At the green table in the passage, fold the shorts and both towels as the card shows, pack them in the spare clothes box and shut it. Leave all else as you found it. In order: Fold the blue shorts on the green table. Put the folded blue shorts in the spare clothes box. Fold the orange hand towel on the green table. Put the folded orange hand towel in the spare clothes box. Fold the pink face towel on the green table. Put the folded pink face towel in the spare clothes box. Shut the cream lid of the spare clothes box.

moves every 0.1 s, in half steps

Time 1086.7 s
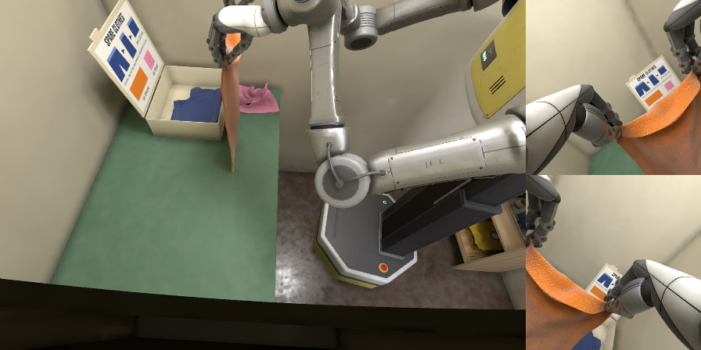C560 R482595432466594499406466496000t517542635i526556636m506555637r489552631e582617454 L480595383467594506593534484000t517458634i525444636m508444636r489449632e545613313

Rt505537482 Lt504467484
Rt505537482 Lt504467484
Rt505537482 Lt504467484
Rt505537482 Lt504467484
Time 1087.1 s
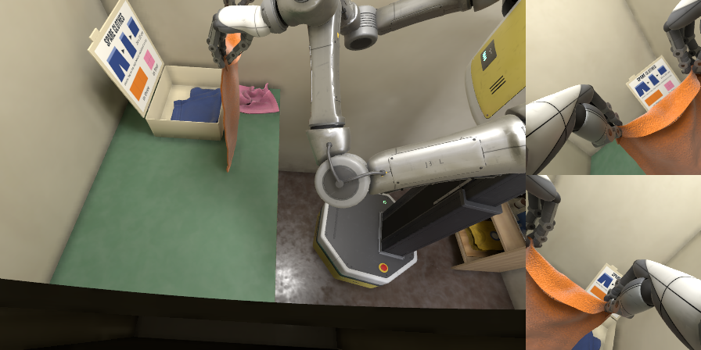C560 R482595432466594499406466496000t517542635i526556636m506555637r489552631e582617454 L480595383467594506593534484000t517458634i525444636m508444636r489449632e545613313

Rt505537482 Lt504467484
Rt505537482 Lt504467484
R506500500t505537482 L508500498501498502500t504467484
R515504502t505537482 L515502493t504467484
R524506503500502500500t505537482 L520506492500496500500t504467485
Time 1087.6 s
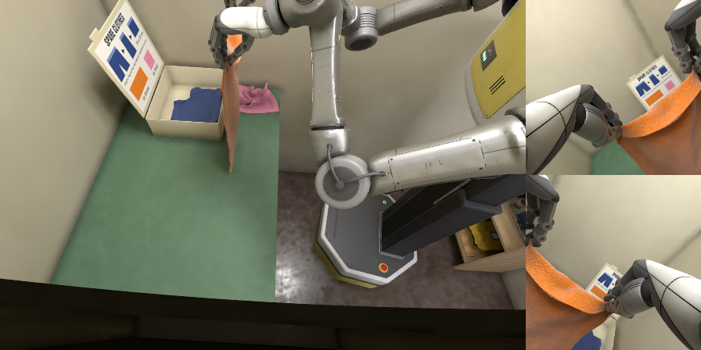C560 R483596432466594499406466496000t517542635i526556636m506555637r489552631e583618455 L481596382466594506593534485000t517458634i525444636m508444636r489449632e546614312

R526506502t505537482 L525508492t504467485
R525510500500504500500t505537482 L525508494500496500500t504467484
R525510500t505537482 L525510494500496500500t504467484
R525512500500502500500t505537482 L525512494500496500500t504467484i496521491m498512494e506510494
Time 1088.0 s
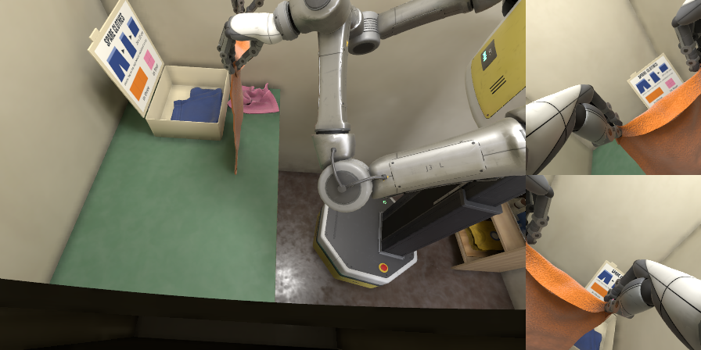C560 R489598432466594500406466498000t517542635i526556636m506555637r489552631e586622455 L486598381466594505593534488000t517458634i525444636m508443636r489449632e548617312

R527514500501502502500t505537482 L526512496500496500500t504467484
R529514499t505537482 L527512498t504467484
R529514499499502503500t505537482 L529514497499498503500t504466484i496521490
R529514497t505537482 L530518497t504466484m499512494
